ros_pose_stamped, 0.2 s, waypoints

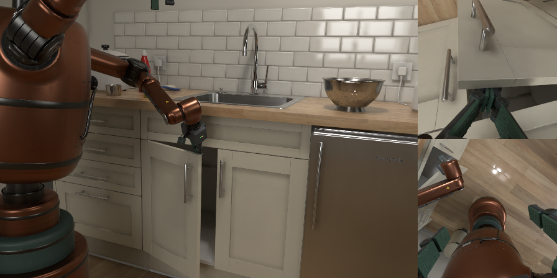R 438 -96 1259, 0 0 -100, 5 -100 0, 138. L 659 156 695, 30 43 -85, -36 88 32, 0. Camera 120 -1316 1124, 36 91 -22, 93 -36 2
right_pose: {position: {x: 0.4375, y: -0.0962, z: 1.2590}, orientation: {x: 1.000, y: 0.027, z: -0.001, w: 0.000}}
right_gripper: {position: 0.1380}
left_pose: {position: {x: 0.6590, y: 0.1559, z: 0.6946}, orientation: {x: -0.153, y: 0.950, z: 0.197, w: 0.190}}
left_gripper: {position: 0.0000}

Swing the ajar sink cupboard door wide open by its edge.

right_pose: {position: {x: 0.4373, y: -0.0962, z: 1.2589}, orientation: {x: 1.000, y: 0.027, z: 0.000, w: 0.000}}
left_pose: {position: {x: 0.6344, y: 0.1469, z: 0.6944}, orientation: {x: -0.070, y: 0.963, z: 0.165, w: 0.202}}
left_gripper: {position: 0.0004}
